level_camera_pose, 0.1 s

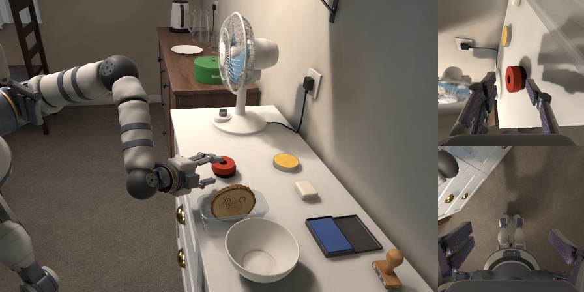R -353 280 461, 0 100 0, -54 0 -84, 120. L 6 509 712, 63 32 71, -12 94 -32, 52. Camera 1371, 3 52 85, 100 -5 0
R412570365500600500446500416120 L501627428563532571488594468052

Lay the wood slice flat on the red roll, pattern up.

L500622423562541567493588453052
